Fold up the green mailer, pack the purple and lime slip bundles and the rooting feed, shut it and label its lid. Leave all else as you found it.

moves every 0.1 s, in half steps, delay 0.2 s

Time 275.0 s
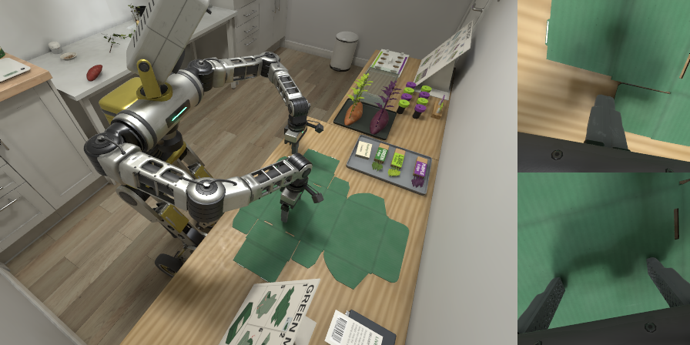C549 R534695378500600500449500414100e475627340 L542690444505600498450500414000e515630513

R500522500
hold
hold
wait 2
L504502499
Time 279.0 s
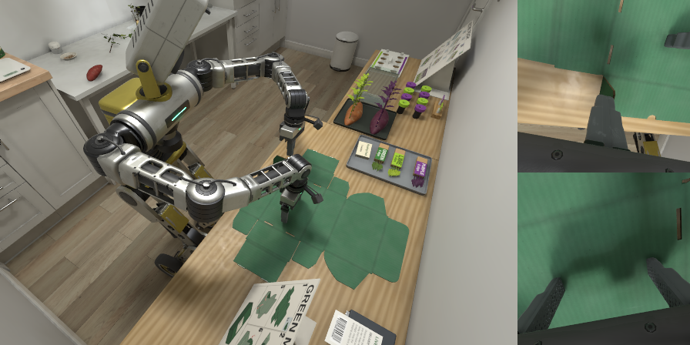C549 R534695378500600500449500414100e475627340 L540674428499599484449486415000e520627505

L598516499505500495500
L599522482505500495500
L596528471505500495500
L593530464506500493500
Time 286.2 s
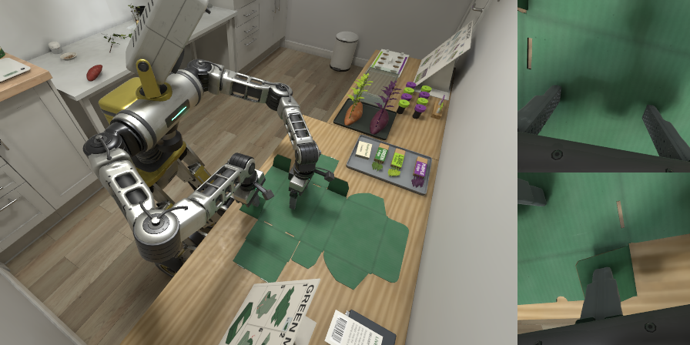C549 R503683378521598506452515413000e455620314 L542695392500600499450500414099e525636462

R454462485482504491500
R465504486482504491500
R483546487480502490500
R501568490480502490500
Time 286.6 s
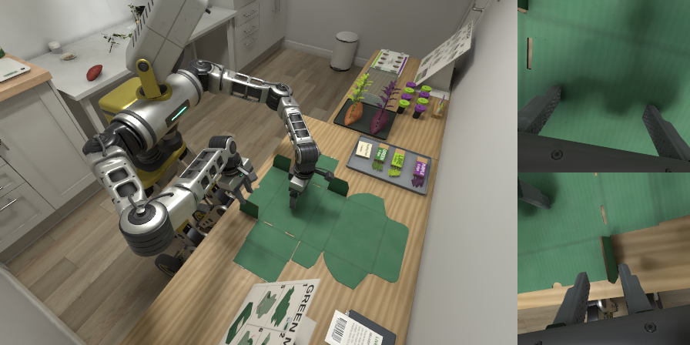C549 R494676375529595492451507413036e453614313 L542695392500600499450500414099e525636462

R510570493484502491500
R509546496491502493500
R504516499497500497500
hold
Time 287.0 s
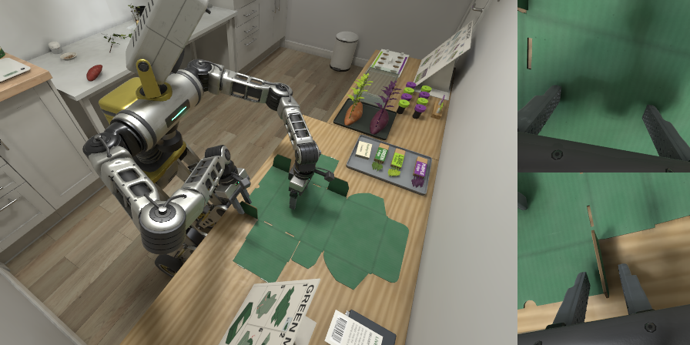C549 R495689374536591480450501413036e458620317 L542695392500600499450500414099e525636462

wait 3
R504502499
R505504497
hold
R502502499
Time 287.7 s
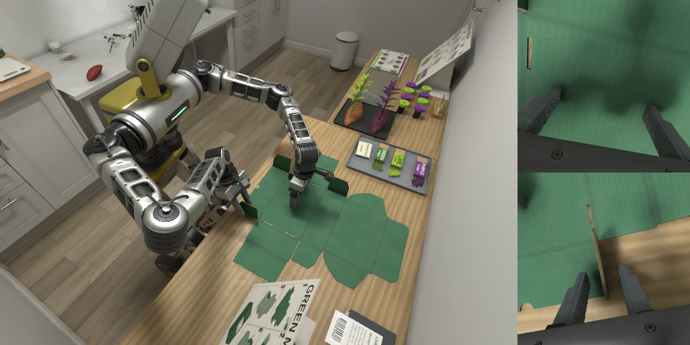C549 R495689374536591480450500413036e459620317 L542695392500600499450500414099e525636462

hold
hold
R502502499499500502494 L500526500502500499500
R502500499 L500526500504500499500
R507494498501502502494
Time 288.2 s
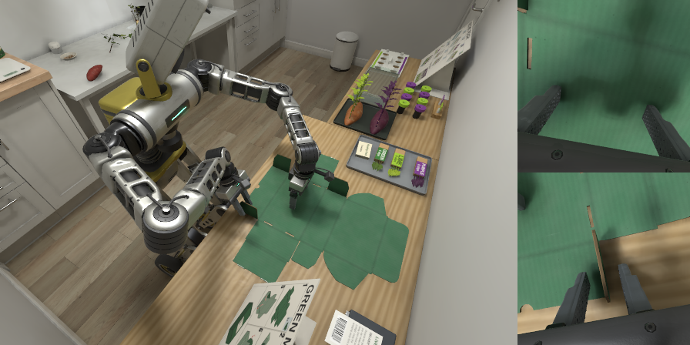C549 R495689374535591480450500413030e459620317 L542695392501600500450500414099e525636462

R512488493505502505500
R523480486506500510494
R533476480507500512500
R542478477510500515494
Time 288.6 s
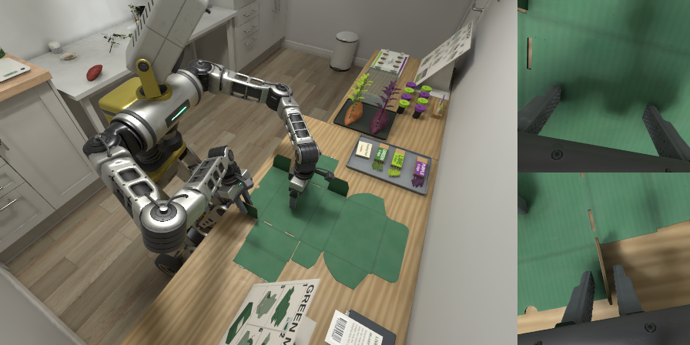C549 R498686372531593481450500413018e457618316 L542695392500600500450500414099e525636462

R548484472510500515500
R550496471510500515496
R550506471510500515500
R545518473508500515497
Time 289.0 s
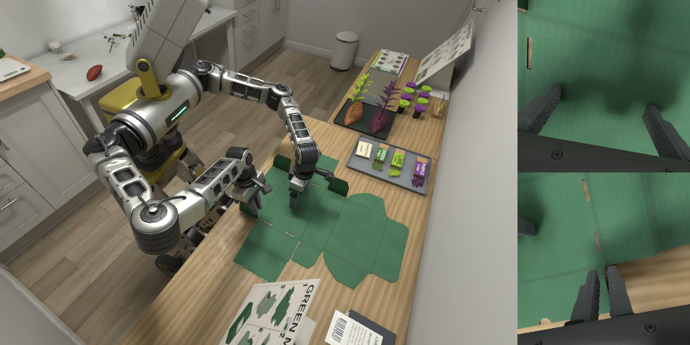C549 R507682367521597488450500414006e456616315 L542695392500600500450500414099e525636462

R540524476506500514500
R533528480507500512500
R525526484506500510500
R515516492503500505500
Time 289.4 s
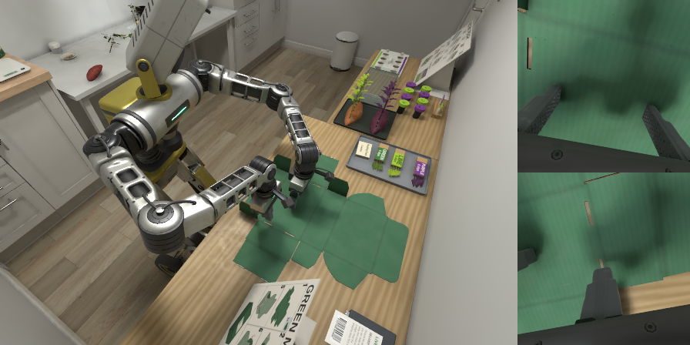C549 R516687362509599495450500414000e458620317 L542695392500600500450500414099e525636462

R504504499
R488486507498500493500e491480493
R473472515493500488536e485472487 Le498504491
R473476515493500488500e485480487
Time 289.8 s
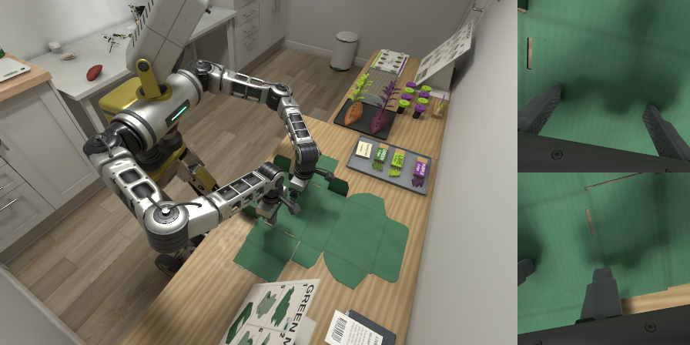C549 R516687362510599495450500413000e459619317 L542695392500600500450500414099e525636462

R480480511496500493500
R486452506
R493418496
R508428463501500504500
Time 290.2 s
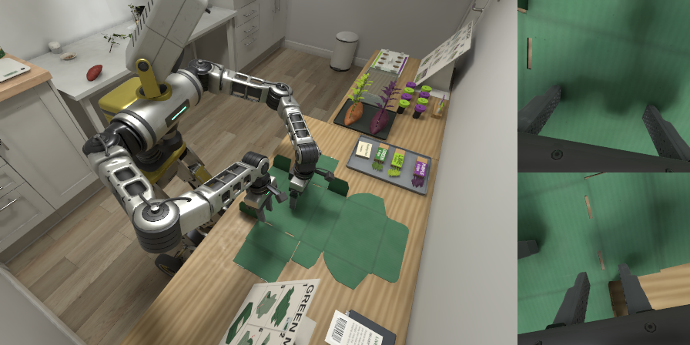C549 R511676365516598491450500413036e456614315 L542695392500600500450500414099e525635462

R525460428503500505494
R538494409503500505500
R543516406503500505494
R552532411
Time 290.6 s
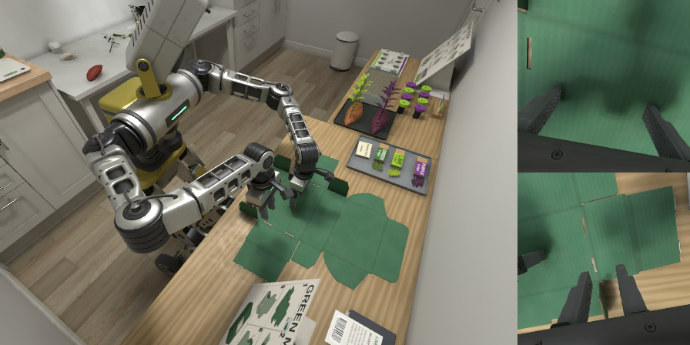C549 R515668352514599492450500413030e451611312 L542695392500600500450500414099e525636462

R559542417501500502494
R563550424501500502500
R561556430501500502494
R545576451501500502500
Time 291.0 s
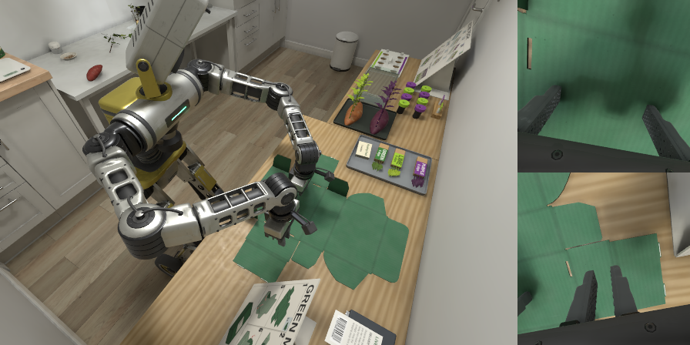C549 R529677332511599494450500413012e454617313 L542695392500600500450500414099e525635462

R527588472501500502496
R514560487499500502500
R505522495498500499497
hold
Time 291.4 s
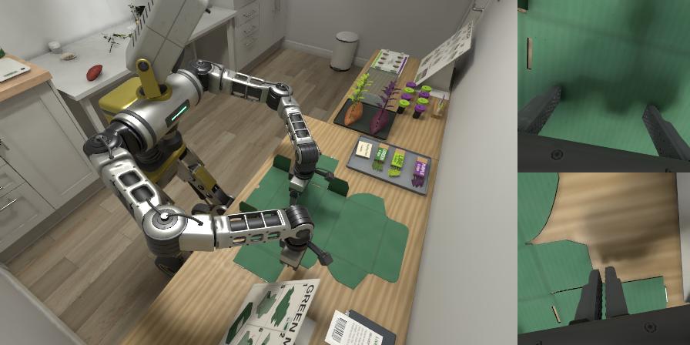C549 R534691326509600495450500413006e459625318 L542695392500600500450500414099e525635462

hold
hold
hold
R493472517499500498500
R482442534497500495536
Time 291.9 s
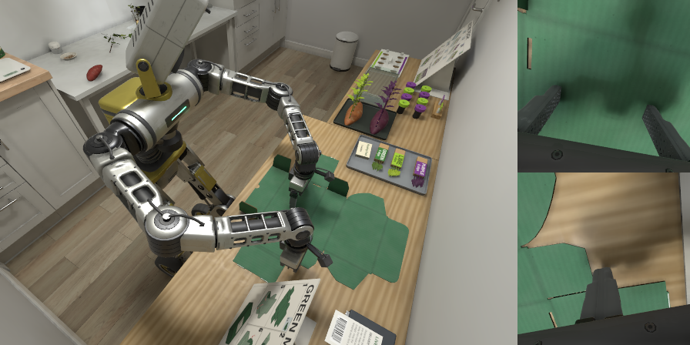C549 R534691326509599495450500413000e459625317 L542695392500600500450500414099e525636462

R470440548496500493500e471458477
R459454555496500493500e473462480
R456460558496500493500
R456462560496500493500
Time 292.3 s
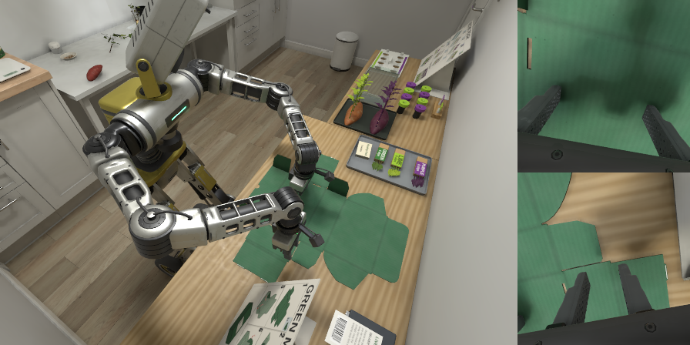C549 R527678336515598491450500413036e453617313 L542695392500600500450500414099e525636462

R453470563495500495500
R450480565497500495500
R450490565498500493500
R448496564496500493500
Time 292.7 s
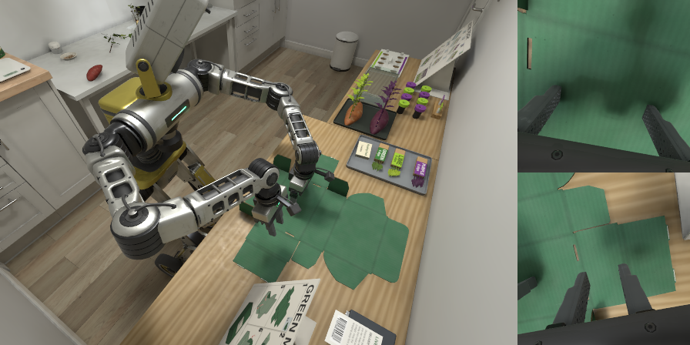C549 R516671350521597488450500413036e449612311 L542695392500600500450500414099e525636462

R448498566495500495500
R446500566497500495500
R445506561496500493500
R446516557496500493500e526494520
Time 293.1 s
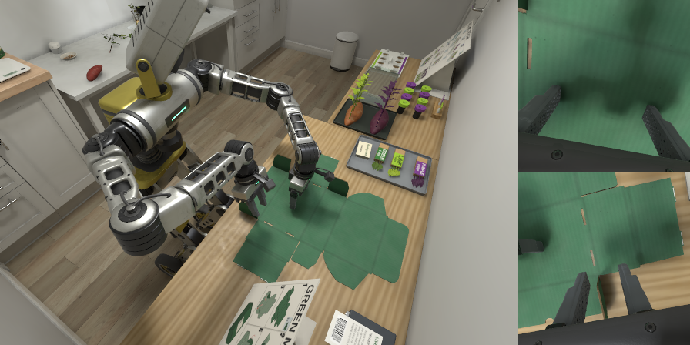C549 R502670367528595484450500413036e451610312 L542695392500600500450500414099e525636462

R459540542497500495500e527506520
R477564523497500495500
R496580507496500493500
R509580498496500493500
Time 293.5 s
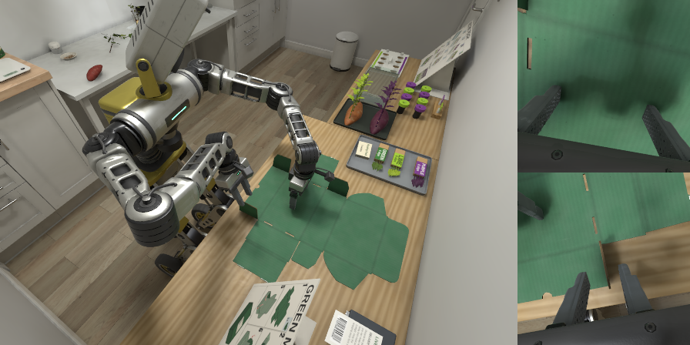C549 R494678374532593481450500413036e457612317 L542695392500600500450500414099e525635462

R510552494
hold
R502502499
hold
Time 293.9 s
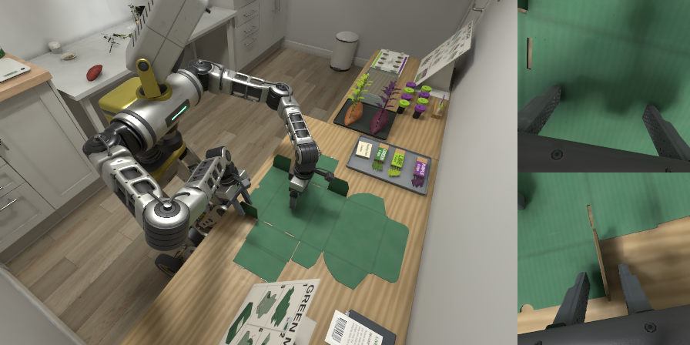C549 R495689374535591480450500413036e459618318 L542695392500600500450500414099e525635462

R502502499500500500494
hold
R502502499500500500494
hold
R502502501500500500494
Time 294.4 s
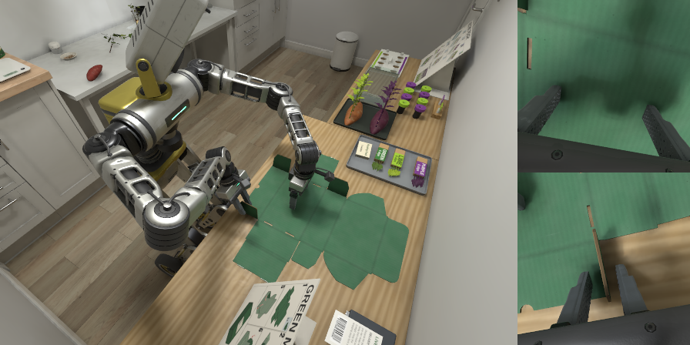C549 R495689374536591479450500413024e459618318 L542695392500600500450500414099e525635462

hold
R501502498501500502494
hold
R502500499500500500496
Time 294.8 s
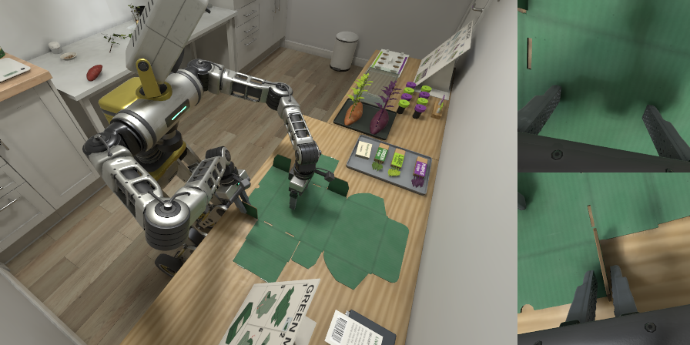C549 R495689374536591479450500413012e459619318 L542695392500600500450500414099e525635462

hold
R502502499500500500497
hold
R503502497
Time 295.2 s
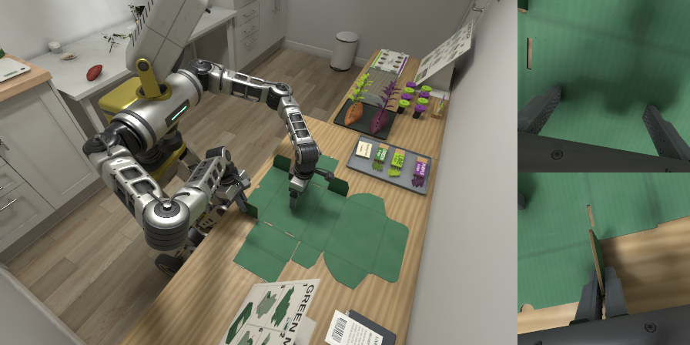C549 R495689374535591480450500413003e459618318 L542695392500600500450500414099e525635462

R508496494501500502500
R513488491503500505500
R525478484504500509504
R540468478506500510500
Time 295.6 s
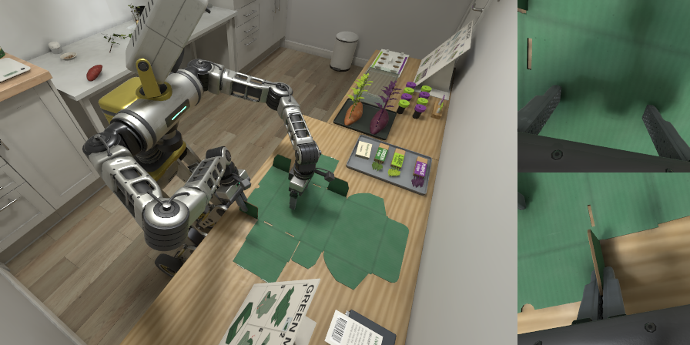C549 R495688374533592481450500413002e458618317 L542695392500600500450500413099e525635461

R551466473508502509500 L499526504504502499500
R558474471508504509504
R563486468506504508500
R561498469508504509500
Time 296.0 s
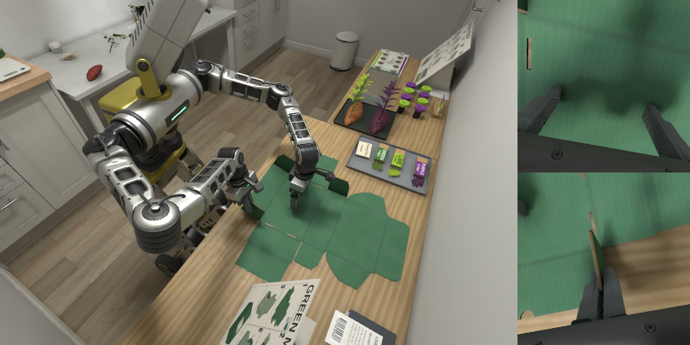C549 R503683369521597488451499413003e456615315 L543695391501600499451500413099e525635461

R559512469508504509500
R554526472506504508500
R544534477504504509500
R534538483502504507500
